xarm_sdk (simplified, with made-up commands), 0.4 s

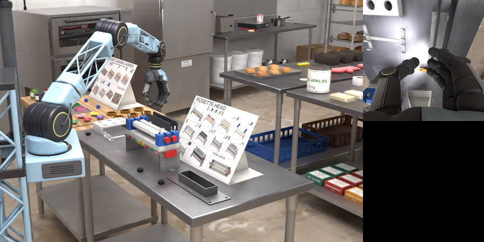R 618 645 163, -3 -2 -100, 96 28 -4, 19, tips 0 -23 176, 30 20 178, 0 20 178, -30 21 178. Base. Camera 20 -1886 841, 27 92 -29, 96 -28 0
arm.set_servo_cartesian([617.9, 644.6, 163.1, -177.9, 0.4, 106.1])
arm.set_gripper_position(108)
arm.move_thumb(0.0, -22.5, 175.9)
arm.move_index(30.3, 20.0, 178.0)
arm.move_middle(0.0, 20.2, 178.1)
arm.move_ring(-30.3, 20.6, 177.8)
base.move(0.0, 0.0, 0.0)

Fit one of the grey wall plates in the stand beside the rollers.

arm.set_servo_cartesian([630.0, 729.4, 116.8, -188.9, 0.1, 106.0])
arm.move_thumb(0.0, -22.4, 176.1)
arm.move_index(30.3, 20.2, 178.1)
arm.move_middle(0.0, 19.6, 177.7)
arm.move_ring(-30.3, 20.0, 178.0)
